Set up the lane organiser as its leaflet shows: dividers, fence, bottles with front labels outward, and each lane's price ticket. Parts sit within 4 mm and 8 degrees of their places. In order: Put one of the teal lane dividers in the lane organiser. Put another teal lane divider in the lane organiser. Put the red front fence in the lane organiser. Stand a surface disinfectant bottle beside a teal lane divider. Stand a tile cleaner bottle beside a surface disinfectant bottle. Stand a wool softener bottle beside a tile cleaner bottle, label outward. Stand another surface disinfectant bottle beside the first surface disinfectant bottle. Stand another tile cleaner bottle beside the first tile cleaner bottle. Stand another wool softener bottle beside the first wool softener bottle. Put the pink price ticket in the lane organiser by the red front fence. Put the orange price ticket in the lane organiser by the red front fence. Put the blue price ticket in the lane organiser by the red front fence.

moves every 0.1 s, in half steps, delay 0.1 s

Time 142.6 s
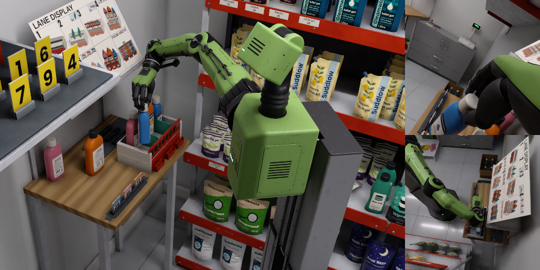C535 R465747642496593463457465417025t515525624i523566625m506566625r490543556e515684631

R545486586512534492500
R541492580512538494500
R537496573512538496500
R533498569512538500500
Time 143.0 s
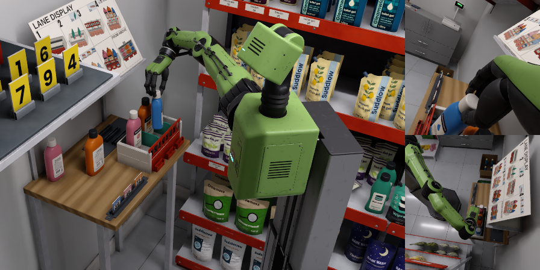C535 R474744661494596472436474427025t515525624i523566625m506566625r490543556e519688632

R528502565512536502500t500517496m500492498
R524506561512536504500
R518512553512532506500
R512520542510526508500
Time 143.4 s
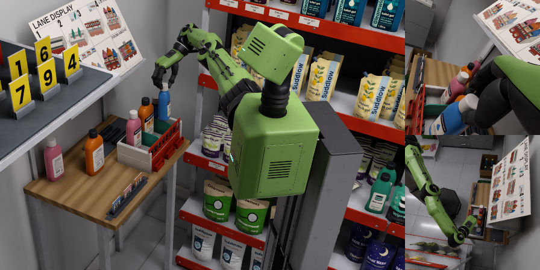C535 R480745675486597482420479445025t515525624i523565625m506566625r490543556e523692633

R507518530508518508500
hold
hold
hold
